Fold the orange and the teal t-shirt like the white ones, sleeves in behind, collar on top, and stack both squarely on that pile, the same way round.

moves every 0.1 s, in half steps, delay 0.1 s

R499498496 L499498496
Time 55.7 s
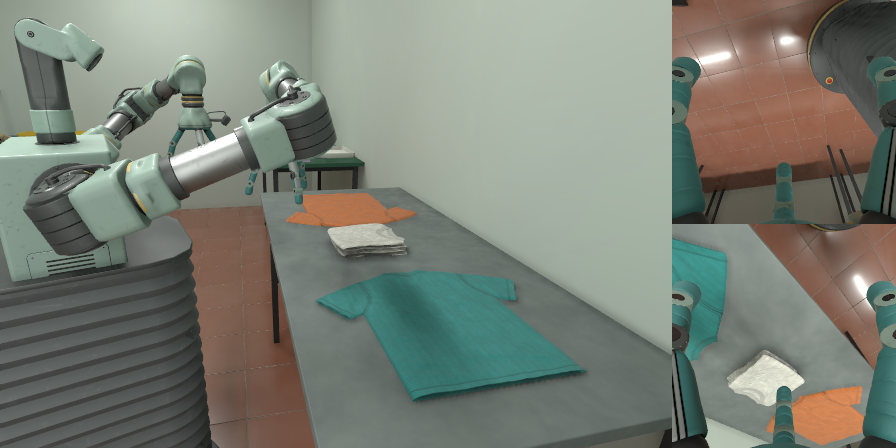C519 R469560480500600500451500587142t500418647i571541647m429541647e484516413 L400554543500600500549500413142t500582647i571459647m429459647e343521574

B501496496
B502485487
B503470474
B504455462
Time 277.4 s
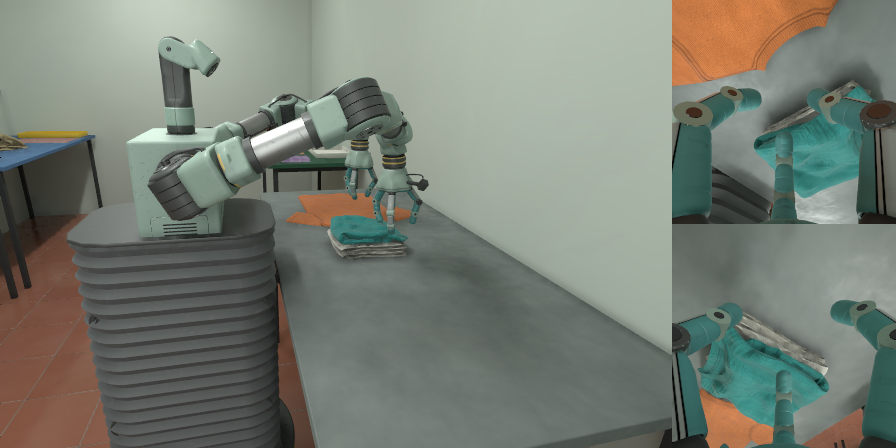C519 R540587502508600502402508480084t500453647i544526647m456526647e508511437 L521587580500600500599500513047t500531646i527484646m473485646e457521609

R479496429498500507500t500505500i496497500m504498500 L525496441500496500500
R481498435t500505500i496497500m504498500 L524494444499494498500
R481498441498500507500t500505500i495497500m504498500 L523496448
R483498447t500505500m504497500 L520496452499496498500
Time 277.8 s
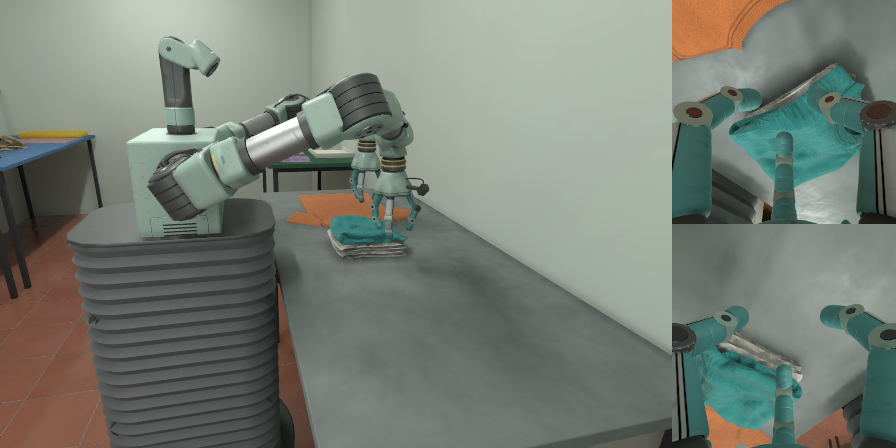C519 R537586490505600501402505480069t500458647i538522647m462522647e507509426 L526587570500600500599500516047t500531646i527484646m473485646e463521603

R484496450500500506500t500505500i495497500m504497500 L519496456500496500500
R487498454499500504500t500505500i495497500m505497500 L516496459500496500500
R486498456498500507500t500505500i495497500m505498500 L517496461500494500500
R488498464t500505500i495497500m505498500 L513498469
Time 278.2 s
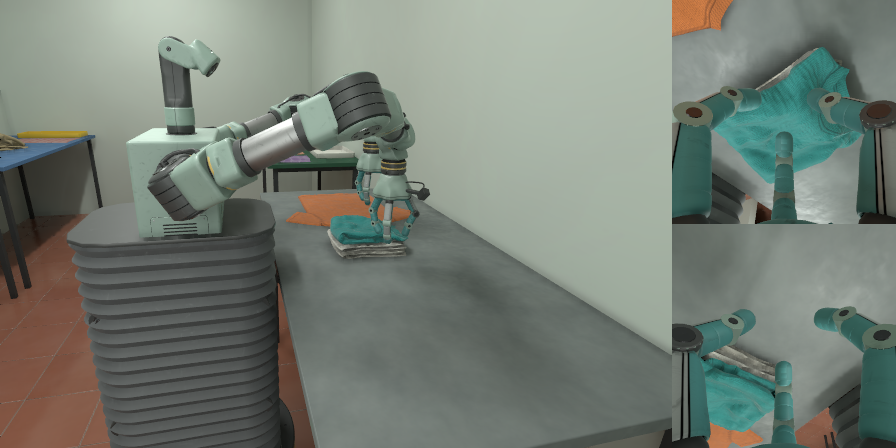C519 R534586481502600501402502479058t500464647i532518647m467519647e505509418 L529587563500600500598500518047t500531646i527484646m473485646e468521598

Rm505498500
Rt500505499i493496498m506496498
Rt500501500i499499500m502498500 L497496499
Rt500499500
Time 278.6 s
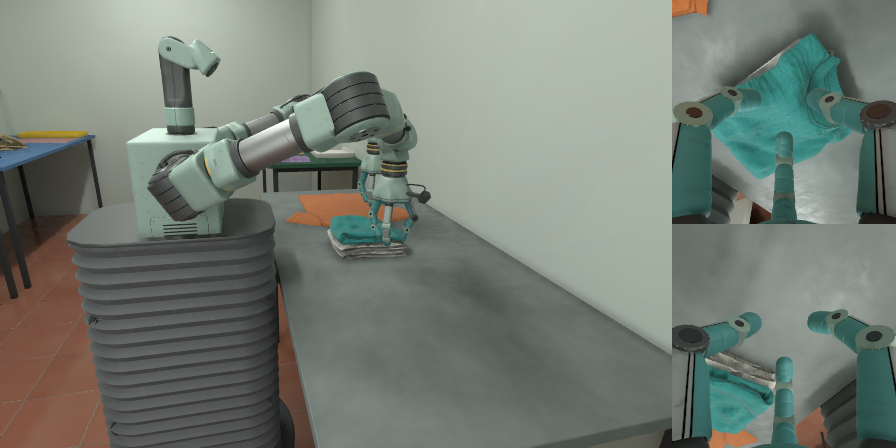C519 R533587477500600500402500479046t500470647i527515647m473516646e504509415 L531587559500600500598500520047t500531646i527484646m473485646e470521595

hold
Rt500499500i501501500
hold
R498498501
R499498503 L496498501
hold
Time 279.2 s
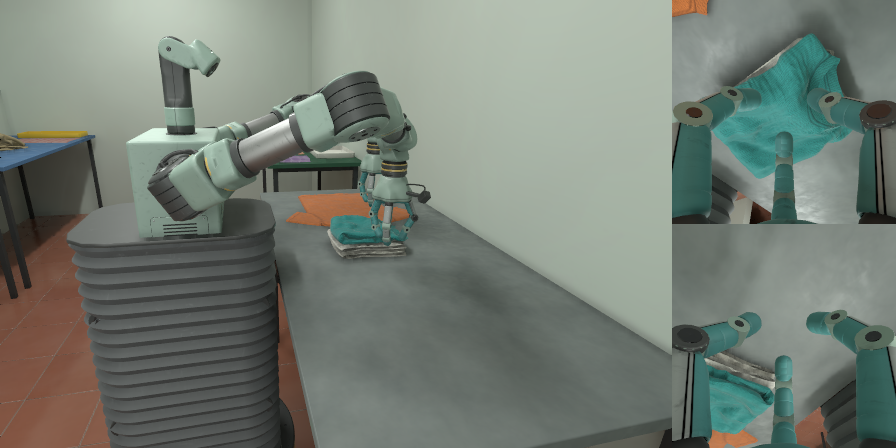C519 R533586477500600500402500479046t500469646i527515647m473515647e504509415 L531587559500600500598500520047t500531646i527484646m473485646e470521595

R499498503
hold
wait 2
B500501500
B499506500
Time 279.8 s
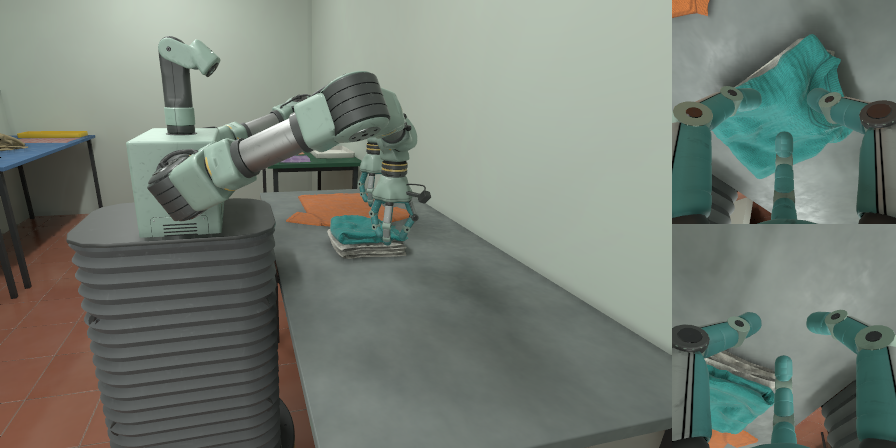C519 R533587477500600500402500479046t500469646i527515647m473515647e504509415 L531587559500600500598500520047t500531646i527484646m473485646e470521595

B497514500
B495523499
B493530499
B492538499
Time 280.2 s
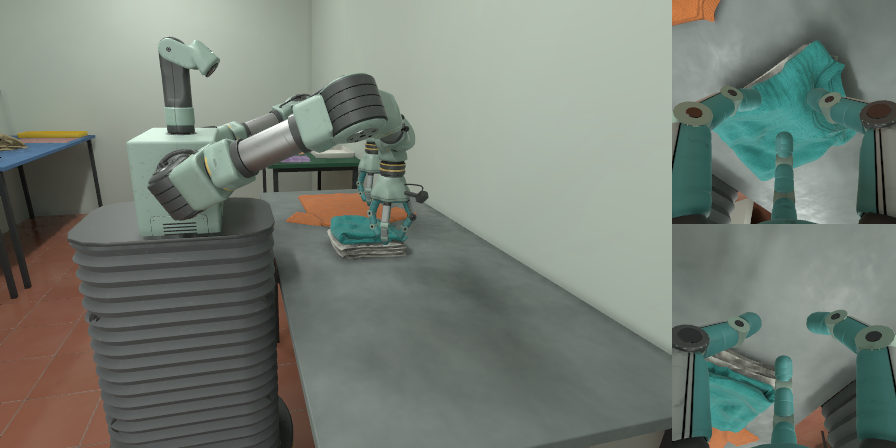C519 R531587481500600500402500480046t500469646i527515647m473515647e502509420 L530587562500600500598500520047t500531646i527484646m473485646e468521599

B490545499
B489552499
B487557499
B486562499
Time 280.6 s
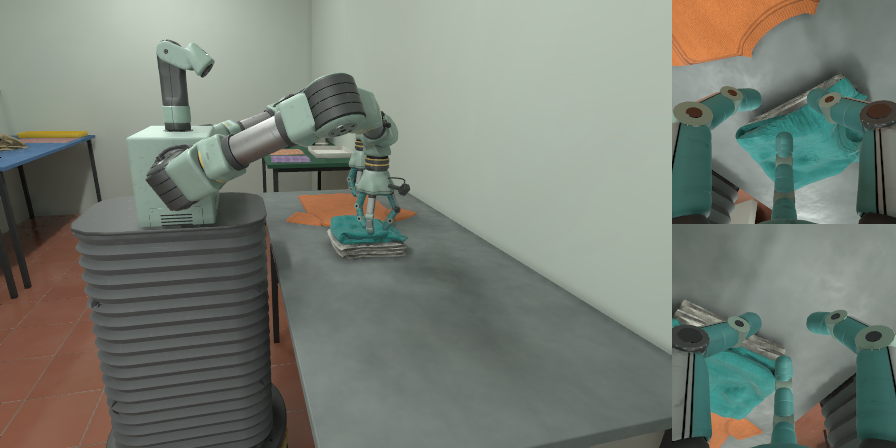C519 R524587497500600500402500480046t500469646i527515647m473515647e495509435 L522587578500600500598500520047t500531646i527484646m473485646e461521615

B485567498
B485571498
B484574498
B483575498
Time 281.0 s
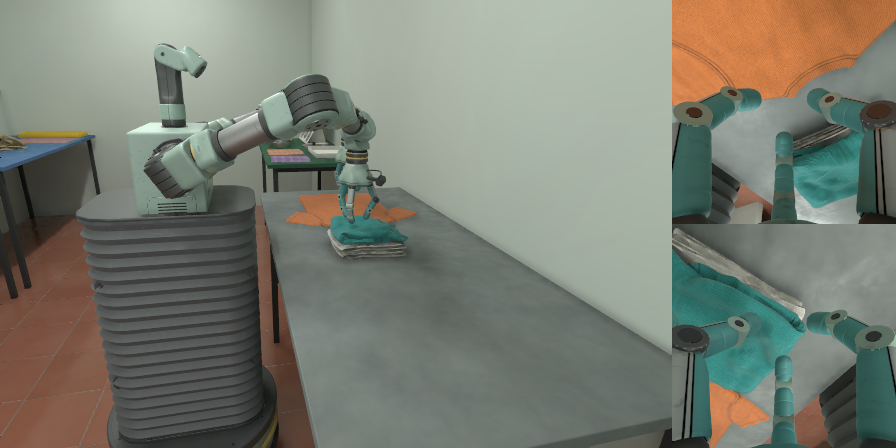C519 R512587520500600500402500480046t500469646i527515647m473515647e483509459 L511586601500600500598500519047t500531646i527484646m473485646e451521638

B483576498
B483577498
B483577498
B483575498
